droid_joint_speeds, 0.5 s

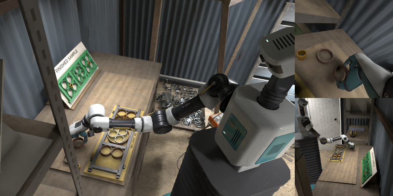R joints 32 17 68 9 -63 8, 607 -390 49, 2 -1 -100, 97 -23 2, 35, tips 15 13 125, 15 82 125, 6 44 68, -9 40 61, -21 40 55. Torso joints 442. Base. Camera 550 323 959, -29 -69 -66, -94 32 9

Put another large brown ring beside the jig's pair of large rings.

[-0.36, -0.07, 0.88, 0.24, -0.48, -0.32, 0.79, 0.000, 0.000, 0.000, 0.001, -0.002, -0.002, 0.000, 0.000, -0.009, -0.002, 0.002, -0.006, 0.000, 0.000, -0.006, 0.000, 0.000, 0.000, 0.000]
